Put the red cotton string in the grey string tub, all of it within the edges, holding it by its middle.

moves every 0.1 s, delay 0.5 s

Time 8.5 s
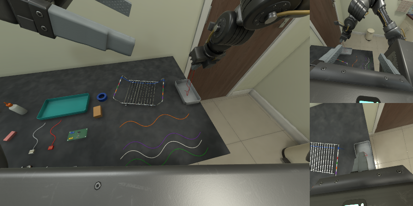C554 R543576354491587548598499520000e607500306 L489513297588544517515509402110e378514304

R500531500
R500525499
R500520499e497513506
R500514500e497508504
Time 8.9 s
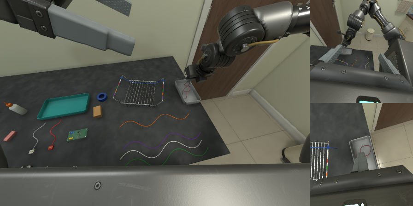C554 R543594354492587548599500517000e605509313 L489513297588544517515509402110e378514304

R500508500
R500503500
hold
R500500500
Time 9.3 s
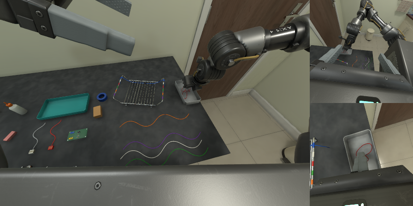C554 R543606354492587548599500516000e604519317 L489513297588544517515509402110e378514304

hold
R500500500
R500500500500500500526
hold
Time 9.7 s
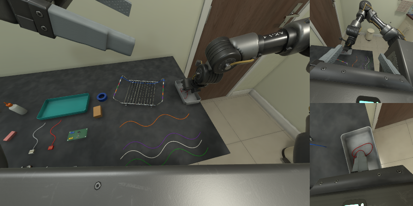C554 R543609354492587548599500516000e603521319 L489513297588544517515509402110e378514304

hold
hold
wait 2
R500493499
R501482497
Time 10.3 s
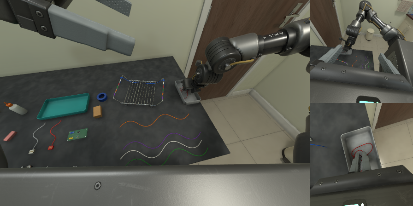C554 R543609354492587548599500516014e603521319 L489513297588544517515509402110e378514304

R501470493
R502462488
R503457483
R504456477e506462477
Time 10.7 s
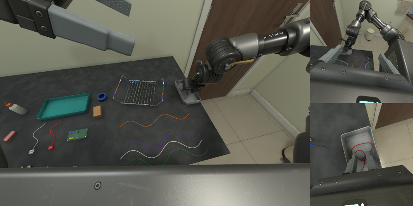C554 R543609354492587548599500516026e603521319 L489513297588544517515509402110e378514304

R505456472
R505457470
R505461472e504460466
R504467476e503464467
